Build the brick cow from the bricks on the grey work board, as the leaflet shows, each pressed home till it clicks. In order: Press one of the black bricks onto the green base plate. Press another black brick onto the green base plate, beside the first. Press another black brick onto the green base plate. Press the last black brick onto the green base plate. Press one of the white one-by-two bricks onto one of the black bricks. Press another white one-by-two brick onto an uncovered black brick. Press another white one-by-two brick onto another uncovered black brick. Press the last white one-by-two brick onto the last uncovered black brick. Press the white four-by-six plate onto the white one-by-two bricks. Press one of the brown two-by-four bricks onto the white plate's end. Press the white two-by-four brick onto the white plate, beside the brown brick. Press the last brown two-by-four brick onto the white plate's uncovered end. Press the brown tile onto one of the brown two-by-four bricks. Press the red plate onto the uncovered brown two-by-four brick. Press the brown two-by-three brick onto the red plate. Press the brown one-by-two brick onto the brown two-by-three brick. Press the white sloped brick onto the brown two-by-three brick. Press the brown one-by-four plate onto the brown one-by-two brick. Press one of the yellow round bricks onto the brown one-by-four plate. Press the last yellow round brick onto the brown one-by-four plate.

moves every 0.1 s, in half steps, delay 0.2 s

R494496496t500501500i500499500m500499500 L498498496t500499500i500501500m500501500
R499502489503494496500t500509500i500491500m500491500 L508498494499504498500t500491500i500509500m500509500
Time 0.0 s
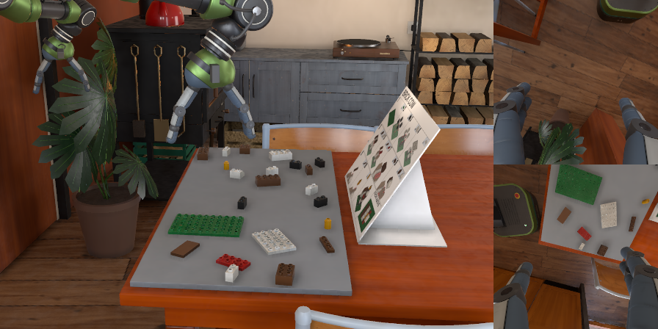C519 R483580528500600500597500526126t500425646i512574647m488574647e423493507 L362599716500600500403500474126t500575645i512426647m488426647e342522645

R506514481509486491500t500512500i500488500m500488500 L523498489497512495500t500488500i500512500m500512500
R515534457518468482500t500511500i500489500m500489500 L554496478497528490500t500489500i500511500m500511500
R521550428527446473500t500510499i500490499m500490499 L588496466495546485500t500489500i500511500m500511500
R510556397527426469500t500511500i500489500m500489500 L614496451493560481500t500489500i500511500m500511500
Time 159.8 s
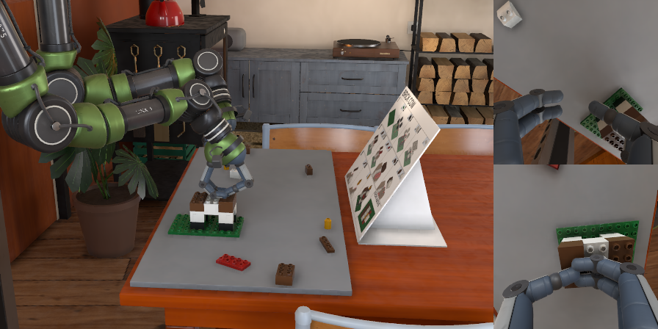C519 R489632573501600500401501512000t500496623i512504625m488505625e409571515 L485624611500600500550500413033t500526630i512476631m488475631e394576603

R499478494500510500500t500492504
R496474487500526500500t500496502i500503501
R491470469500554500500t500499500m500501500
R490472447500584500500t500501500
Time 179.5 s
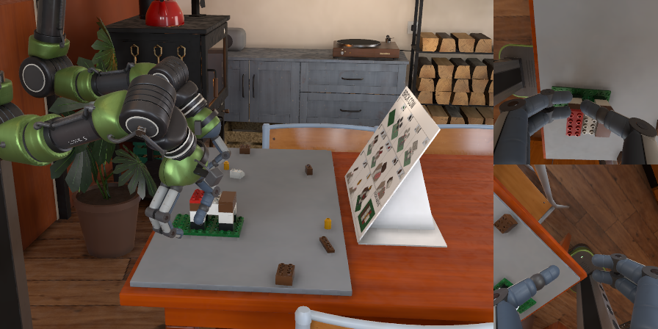C519 R474611492500600500435500424042t500470630i512529631m488529631e388576516 L475623596501600499599499488011t500515630i512487631m488487631e379573635

B500571500
B500569501
B500566501
B499561500
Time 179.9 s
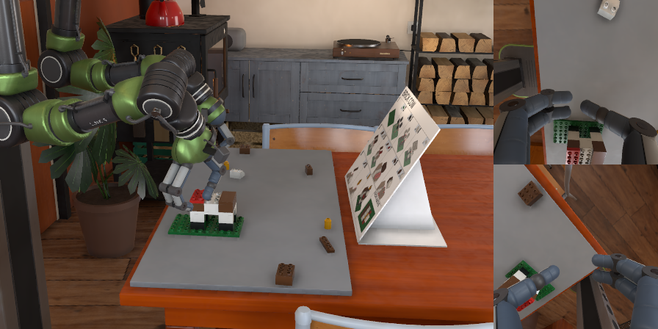C519 R476611520500600500435500424042t500470630i512529631m488529631e390576544 L477623624501600499599499488011t500515630i512487631m488487631e381573663

B499554500
B500546500
B500536500
B500525500
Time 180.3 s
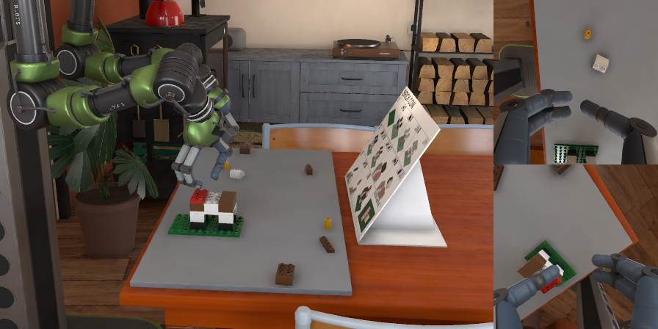C519 R479611546500600499435499424042t500470630i512529631m488529631e392576570 L480623650501600499599499488011t500515630i512487631m488487631e383573689

B500513500
hold
hold
hold
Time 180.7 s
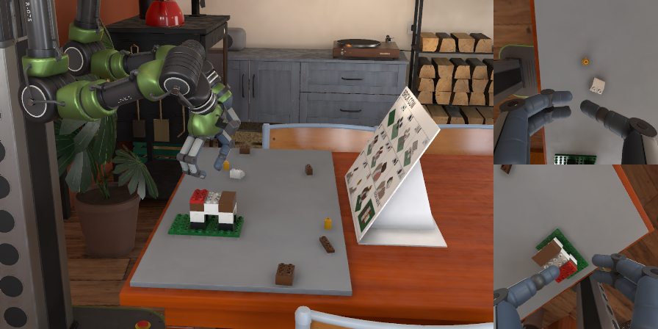C519 R480611558500600499435499424042t500470630i512529631m488529631e394576581 L481623662501600499599499488011t500515630i512487631m488487631e384573700

hold
hold
hold
R507506492500508500500 L519504502500498500500t500507500i500492500m500492500
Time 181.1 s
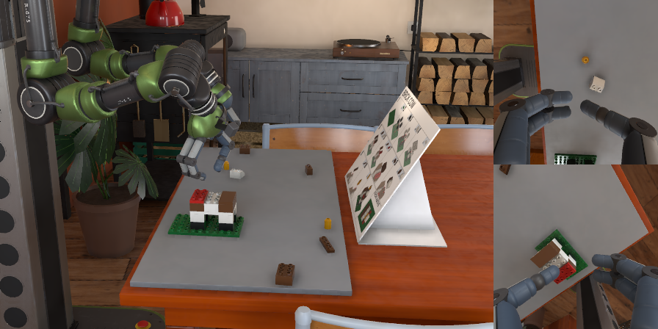C519 R480611556500600500435500424042t500470630i512529631m488529631e393576581 L481623660501600499599499488011t500515630i512487631m488487631e384573700

R519514475500516500500 L543512501501494502500
R538530450500532500500 L588522502500490504500
R559544429498548501500 L626534503502486508500
R573556413498560501500 L656540506500484509500
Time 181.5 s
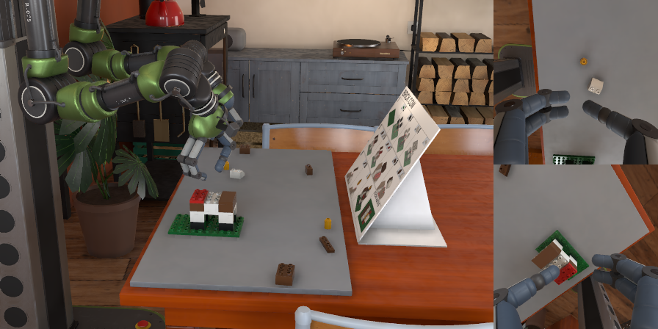C519 R481612556500600500433500426042t500470630i512529631m488529631e394576581 L483624661501600499599499489020t500519630i512482631m488482631e386573699

R582562404496566502500 L668544507500484509500
R585564401498568501500 L673544509500486509500
R584564399498570501500 L673544509500486509500
R584564399497572499500 L671544508502486508500
